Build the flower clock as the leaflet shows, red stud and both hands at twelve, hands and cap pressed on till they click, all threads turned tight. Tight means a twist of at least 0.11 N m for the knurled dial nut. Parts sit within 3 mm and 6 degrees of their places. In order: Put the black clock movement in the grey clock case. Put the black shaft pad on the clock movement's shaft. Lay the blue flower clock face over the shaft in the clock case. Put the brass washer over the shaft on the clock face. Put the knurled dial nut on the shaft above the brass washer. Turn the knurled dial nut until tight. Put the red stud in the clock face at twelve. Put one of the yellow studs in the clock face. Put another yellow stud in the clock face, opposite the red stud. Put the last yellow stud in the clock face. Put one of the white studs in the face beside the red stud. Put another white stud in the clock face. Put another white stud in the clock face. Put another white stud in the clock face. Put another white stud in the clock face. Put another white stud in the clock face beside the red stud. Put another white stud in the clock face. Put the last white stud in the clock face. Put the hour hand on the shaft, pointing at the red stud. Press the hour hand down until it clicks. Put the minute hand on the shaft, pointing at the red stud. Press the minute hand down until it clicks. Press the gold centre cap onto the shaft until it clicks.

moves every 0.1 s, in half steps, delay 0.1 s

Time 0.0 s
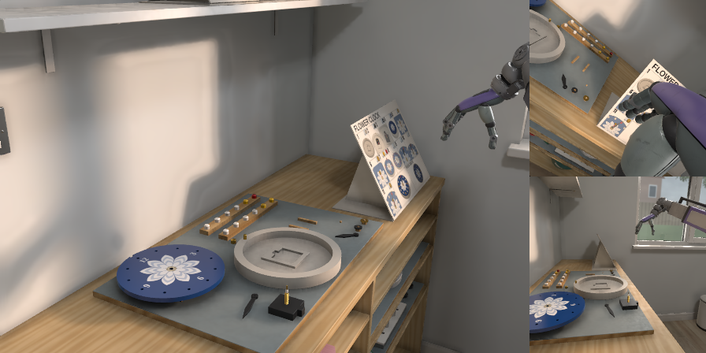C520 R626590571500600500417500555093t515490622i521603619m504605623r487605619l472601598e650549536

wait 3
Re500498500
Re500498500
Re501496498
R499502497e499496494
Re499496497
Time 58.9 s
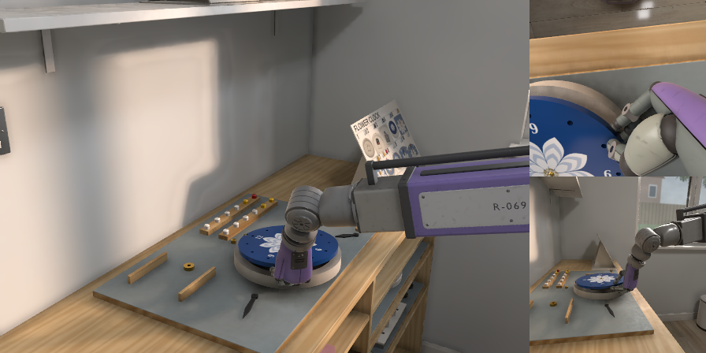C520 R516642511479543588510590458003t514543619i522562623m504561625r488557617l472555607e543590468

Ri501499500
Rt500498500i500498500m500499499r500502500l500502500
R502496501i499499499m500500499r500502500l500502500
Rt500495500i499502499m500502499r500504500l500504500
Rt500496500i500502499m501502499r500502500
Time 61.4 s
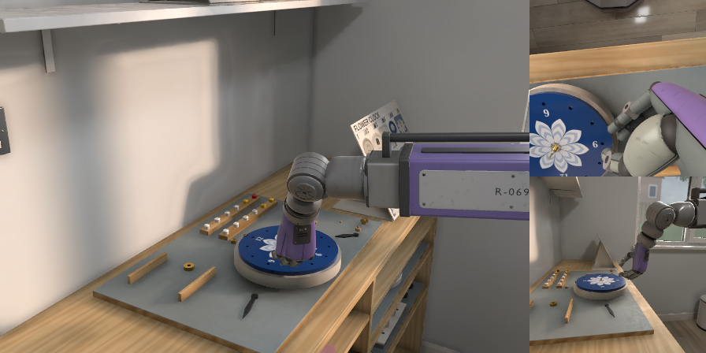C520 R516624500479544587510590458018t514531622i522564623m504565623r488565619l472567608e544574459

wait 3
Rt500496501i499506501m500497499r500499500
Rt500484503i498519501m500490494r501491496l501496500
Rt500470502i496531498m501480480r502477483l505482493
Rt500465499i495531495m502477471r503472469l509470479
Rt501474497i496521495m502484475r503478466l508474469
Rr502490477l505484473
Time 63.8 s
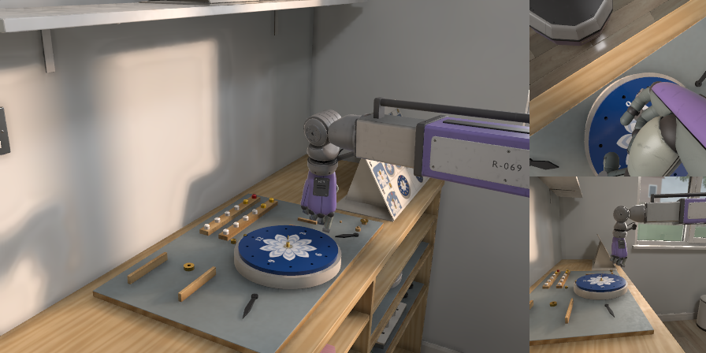C520 R541626543518573566480568430017t517522605i517572606m506536587r491532579l482533571e552569513

R563512614464560522500i500497500
R564514613466560526500t500503500
R564518613468562529500i500499500
R564524610472562532500t501502499i501496498m500500499r500499498l501500499
R568532608476564537500t501500500i500500499m500501500r500500499l501500500
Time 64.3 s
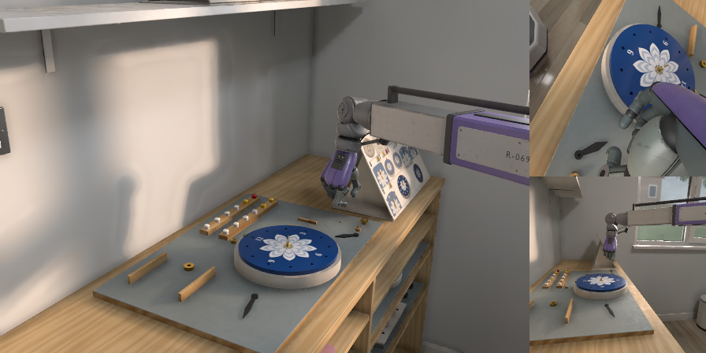C520 R557631571527593525432537437010t517527604i517568606m506536587r491532579l482533571e572572556

R565538601479562539500t500501500i500501500
R554546581487554534500m500500501l500500501
R541552561494542527500
R522550532498524518500
R508540513500510507500
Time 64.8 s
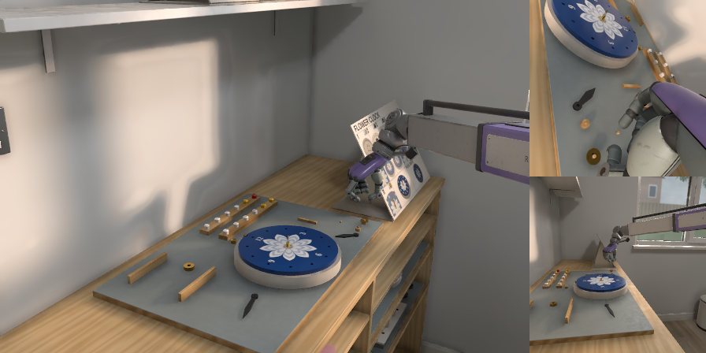C520 R571642594503600500403503476008t517528604i518568605m506536587r491532578l482532571e601587580

R502524501
R499508497
hold
hold
hold
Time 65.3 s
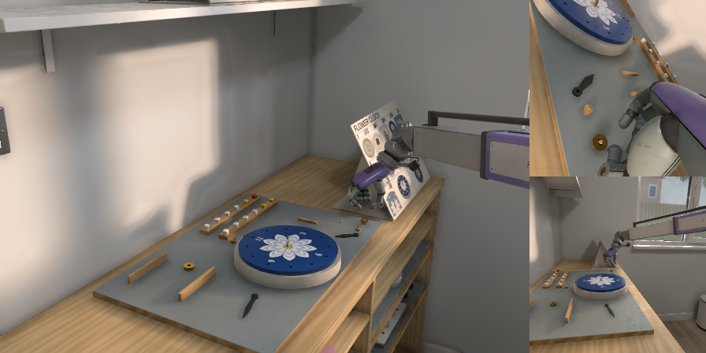C520 R572648596500600500402500480008t517529604i518568605m506536587r491532578l481532571e604593581

hold
R499498497
R498498496
hold
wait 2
R499516497
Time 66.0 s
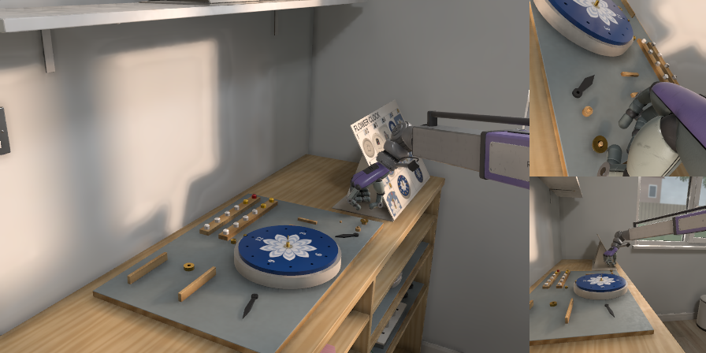C520 R572648595500600500402500480008t517529604i518568605m506536587r491532578l481532571e604593581

R499534494
R499542494
R501536498
R500520500
R501506498
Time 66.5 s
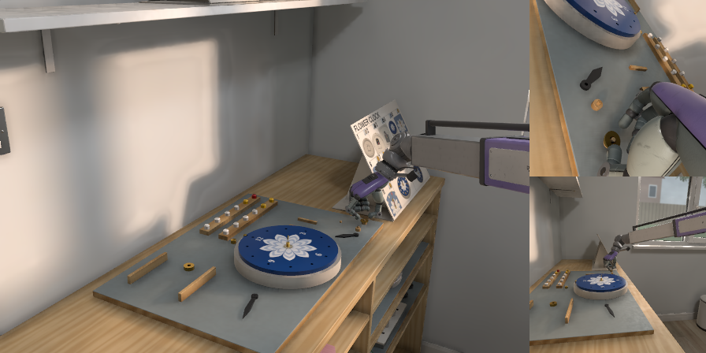C520 R571655595500600500402500480008t517529604i518568605m506536587r491532578l481532571e604600580

hold
R501498498
Rt500502500i500499500
Rt500505500i500495500
hold
Ri500495499
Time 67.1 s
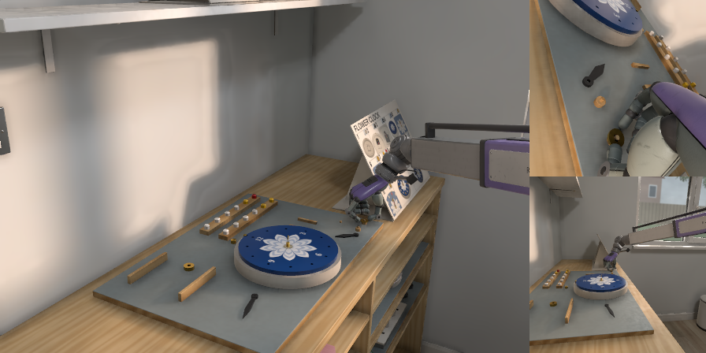C520 R571657595500600500402500480006t517530604i518566605m506536587r491532578l481532571e604600580

Rt500499499i500499499l501500500
Rt501501498i501497498m500499497r500499497l501500498
Rt501502498m500498496r500499496l502499496
Rt501504499i501496499m500498496r500499496
R501498498t500504499i500496499m500498496r500499496l502499496
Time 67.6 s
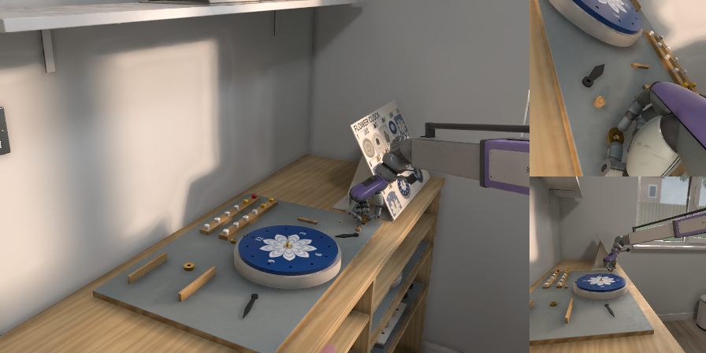C520 R571656595500600500402500480002t518532603i519562604m506535585r491531576l482532569e604600580

R501494498m500498496r500499496l501499496
R501488498t500504498i500496498m500498496r500499496l501499496
R501482498m500499496r500499496l501500497
R499476497i501495498m500499496r500499496l501500497
R498464496
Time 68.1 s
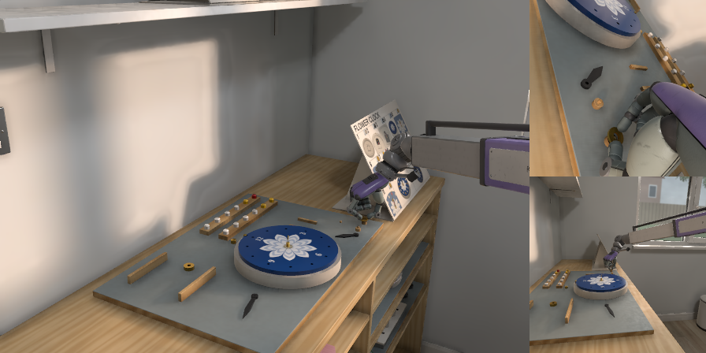C520 R572654595500600500402500480000t518533604i518562604m507532579r492530571l483530562e604599580

R493450493m500500497r500499496l500501498
R476438475
R458434455
R440440438t500503499m500501498r500500497
R428452428
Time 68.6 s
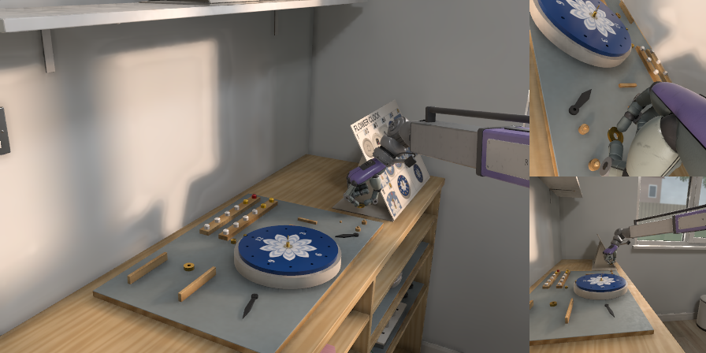C520 R567642590500600500402500480000t518533604i518562605m507532575r492528567l483531559e600587575

R424464423
R424472423
R422480422
R421486421
R421490421
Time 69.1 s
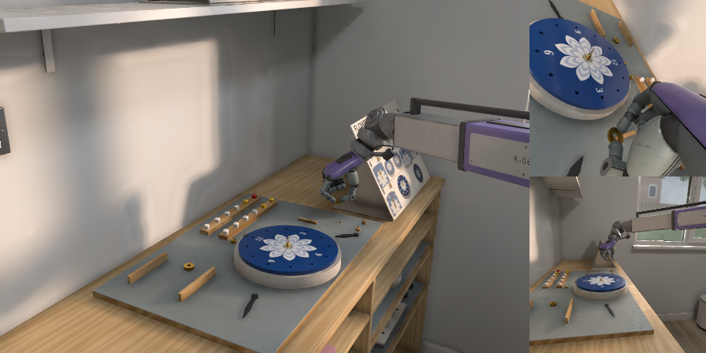C520 R547633571501600500402501480000t517533604i518562605m507533573r492529566l483531559e583579557

R420494418
R422500419
R422504422
R428510428
R437518436
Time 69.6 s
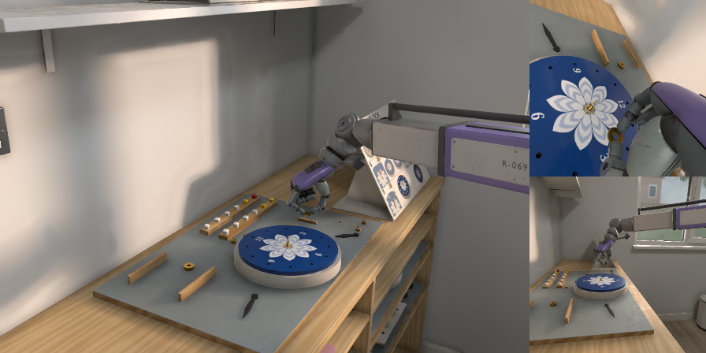C520 R526632550501600500402501480000t517533604i518562605m507533573r492529566l483531559e566579538

R456526454
R477528473
R492516490
hold
hold
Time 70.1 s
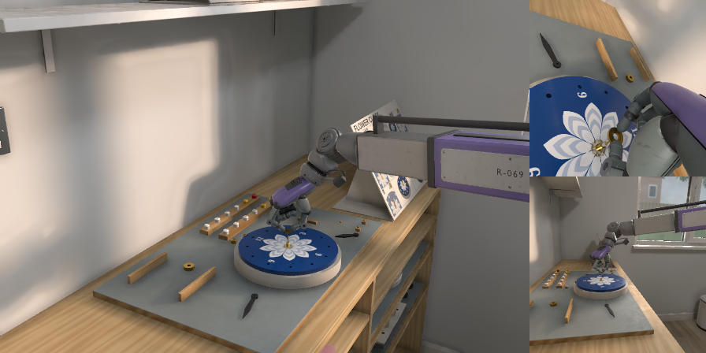C520 R516638540501600500402501480000t517533604i518562605m507533573r492529566l483531559e557584530

hold
hold
hold
R504500501
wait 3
R503504502
R505510503
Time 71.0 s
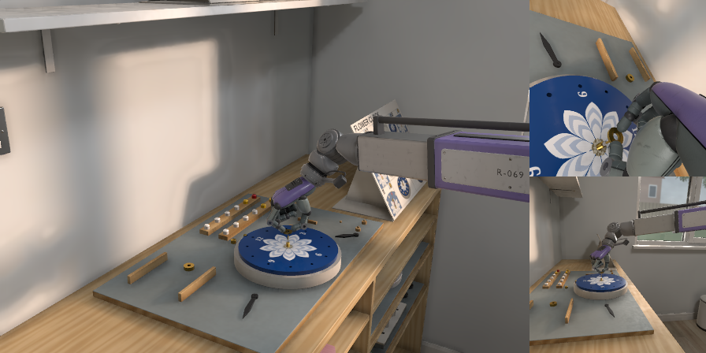C520 R516638540500600500402500480000t517533604i518562605m507533573r492529566l483531559e558584530

R503514502
R503512499
R501512498
R501512498
R500512500
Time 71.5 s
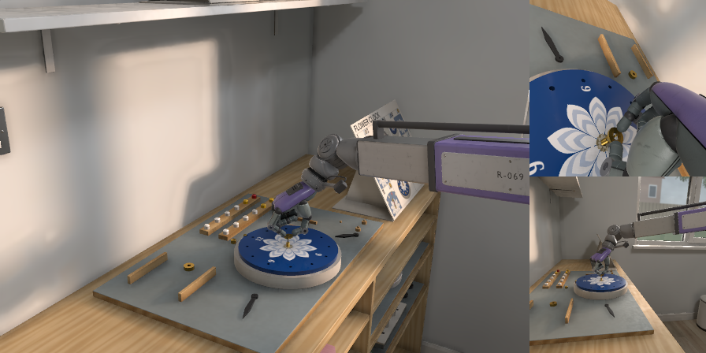C520 R516642540500600500402500480000t517533604i518562605m507533573r492529566l483531559e558587530

R502510501
R503508499
R503506499
R501504498
R500506500
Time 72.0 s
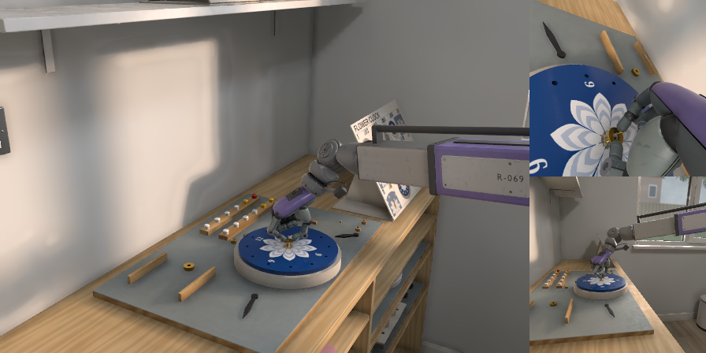C520 R516645540500600500402500480000t517533604i518562605m507533573r492529566l483531559e558590530

R501510498
R503512499
R503508499
hold
hold
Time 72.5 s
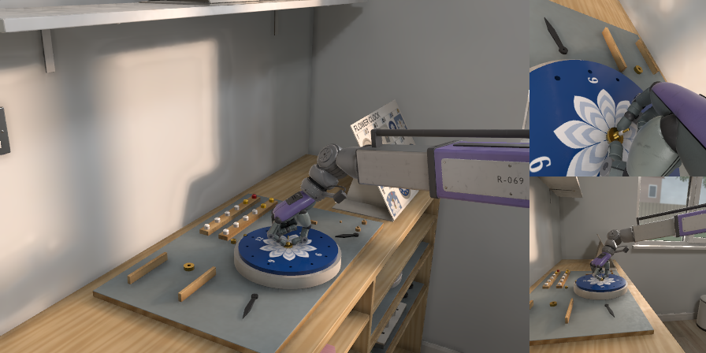C520 R516647540500600500402500480000t517533604i518562605m507533573r492529566l483531559e558592530

hold
Rt501502499i501497498r500500499
R500496500t501500500i500499500r500500501l501500500
Rt500499500i500501500r499500500l500500499
R501494498r500500499l499500500
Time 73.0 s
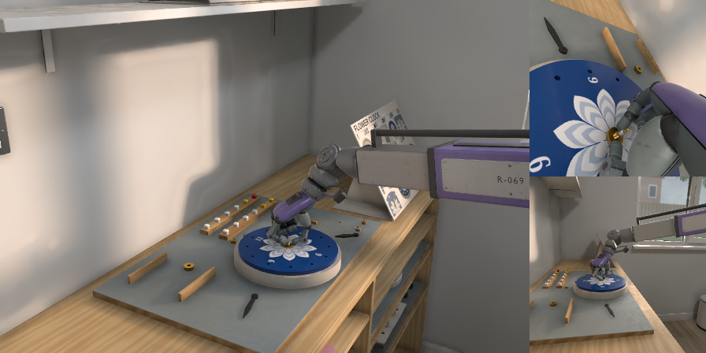C520 R516647540500600500402500480000t518533605i519562605m507533573r492529567l483531559e558592530

R503488499t500498500i500502500r500500499l500500501
R500480500t500496500i499505501m500500505r500500503l500500505
R496464499t500493500i499508500m500502510r500500505l501499507
R488450497500502500500i499506500m500502510r499502509l500501508
R458442491500506500500m500502507l500502505
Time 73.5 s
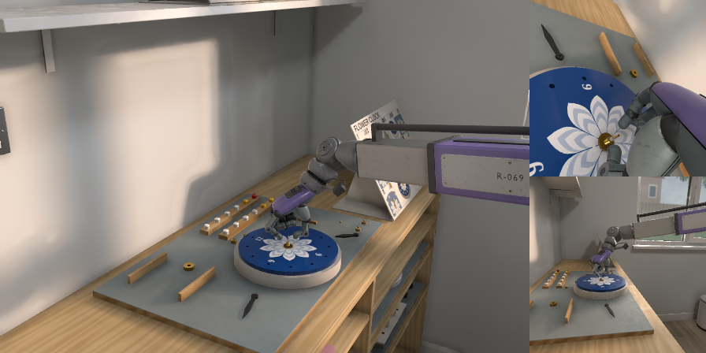C520 R516642540500600500402500480009t517527604i518569605m507534580r492529571l482530563e558588530

R422444487500510500500r499502505l500502504
R393458484500514500500m500501503
R378472481501516503500m500501502l500500502
R370490478501518503500l500500502
R370504478502518501500
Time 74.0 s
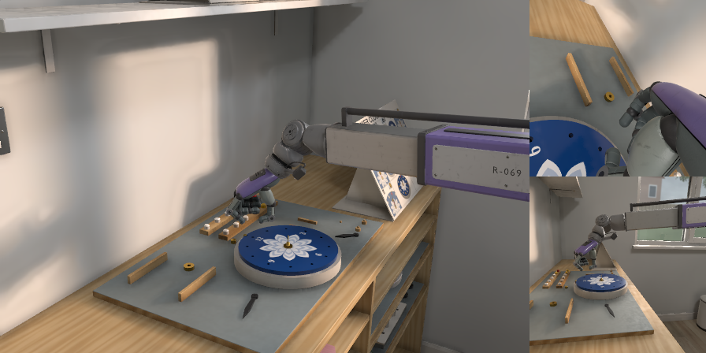C520 R491631537500600500400500491013t517525604i517570605m507536586r491531578l482532568e540578526

R373524478502516501500l500500502
R379540480501516503500
R403558483501514503500
R433566489501510503500
R466562494
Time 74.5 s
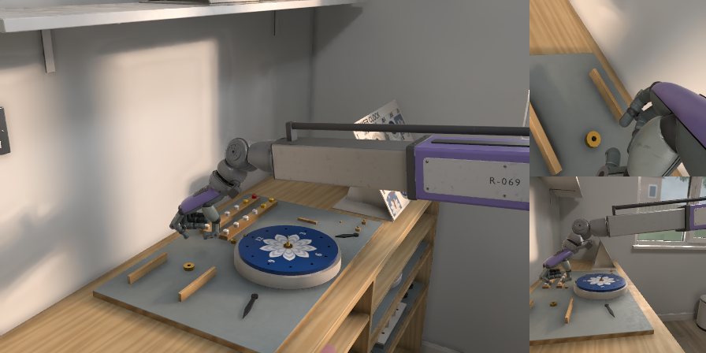C520 R462641532501600500400501505013t517525604i517570605m507536586r491531578l482532570e511585520

R488550497
R500528500
hold
hold
hold
R504516501
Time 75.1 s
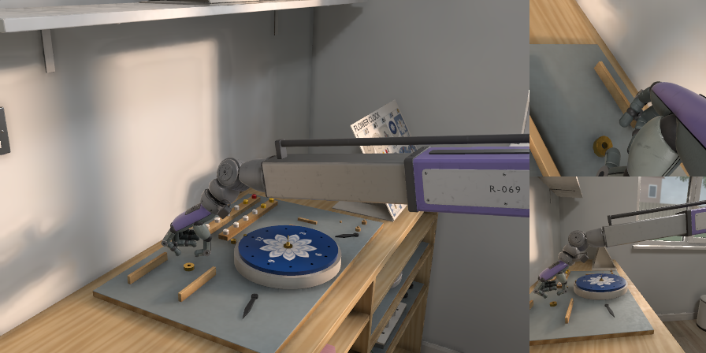C520 R458650531500600500400500506013t517525604i517570605m507536586r491531578l482532570e507595519

R503534502
R503542502
R502534501
R503520499
R503506499
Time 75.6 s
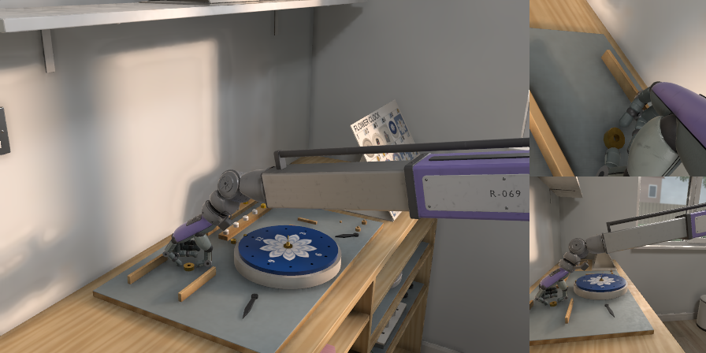C520 R458658531500600500400500506013t517525604i517570605m507536586r491531578l482532570e507602519

hold
hold
Rt500504500i500497501
Rt500505500i500496501
hold
Rt500503500i501495500
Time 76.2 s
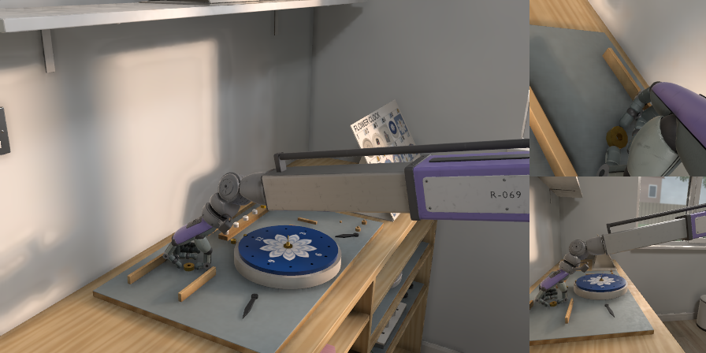C520 R458658531499600500400499506010t517528604i517570605m507536586r491531578l482532570e507602519

hold
Ri501495499
Rt500502499i500495499
Ri500498500
Rt500499499
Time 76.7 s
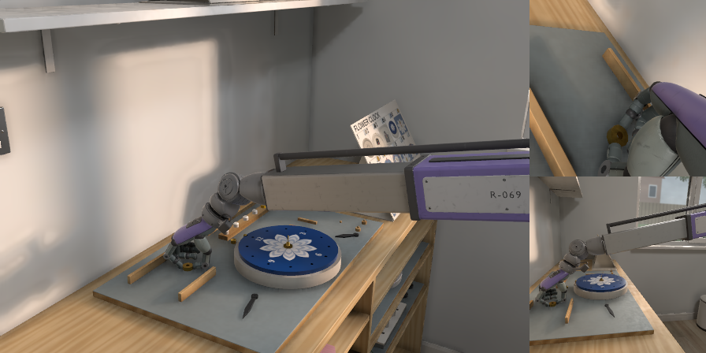C520 R458658531499600500400499506005t517531604i518567605m507536586r491531578l482532570e507602519

Rt500501499i500497499m500499498r501499497l501500498
R504498501m500498496r501499496l502499496
R504492501i501496498m500498496
R504486501i501496499m500498496r500499496l501499496
R503478499t500502499m500499496r500499496
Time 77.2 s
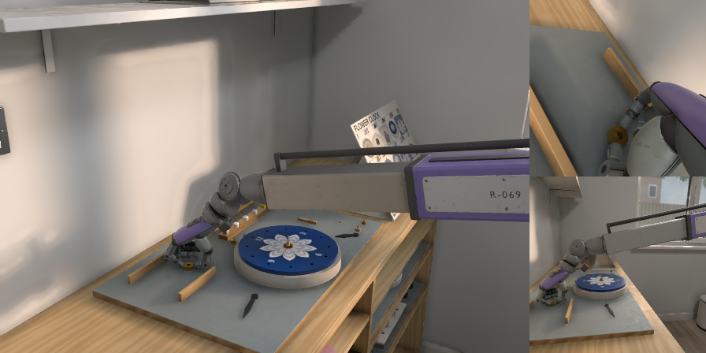C520 R458658531500600500400500506004t517530604i518566604m507534582r492530575l483531566e507602519

R503468499m500499496r500499496l500500497
R506454499500496500500t501503499r500499496
R522438503500484500500m500500497l500500498
R549424506500464500500
R577428510498442499500i500497499m500500498r500500497
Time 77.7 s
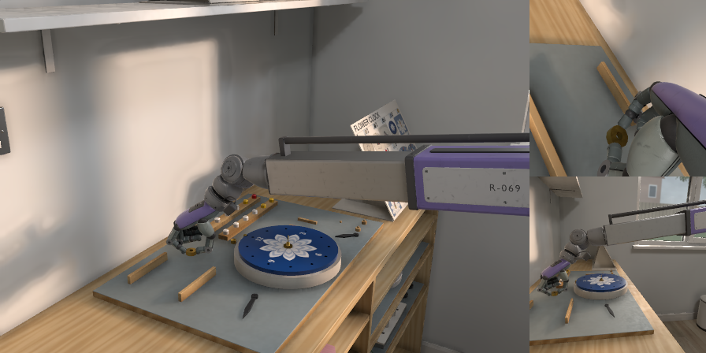C520 R461646532500600501400500498004t518530604i518565605m507533577r492529570l483531562e508593520

R598440515498424499500
R610456518498414499500
R616468517498410499500
R619478517498406499500
R620486518498404499500
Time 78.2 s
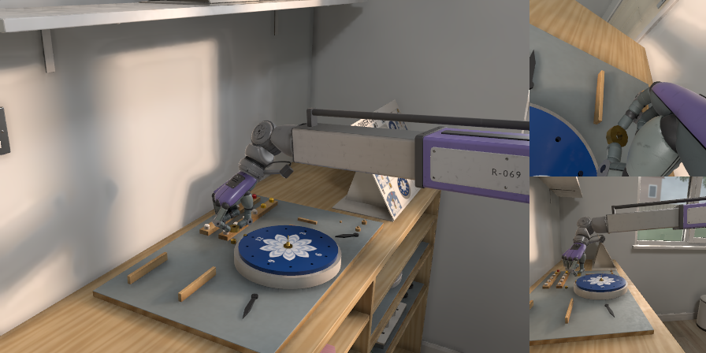C520 R487634535499600501425500434004t518530604i518565605m507533576r492529569l483531561e523582537

R616496517497408498500
R610506518498414496500
R588516513499432497500
R557524509499454497500
R529522503499476497500
